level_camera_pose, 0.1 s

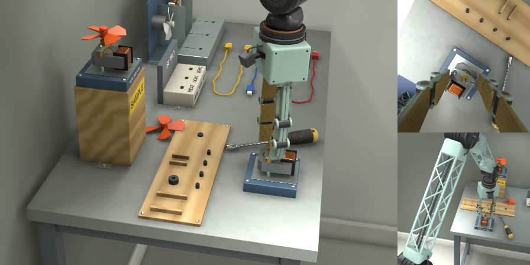R 174 738 1192, 0 100 0, -23 0 97, 66. Camera 841, 1 52 85, 100 -2 0
R544685548500600500477500597066

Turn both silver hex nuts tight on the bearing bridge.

R544679548500600500484500599066
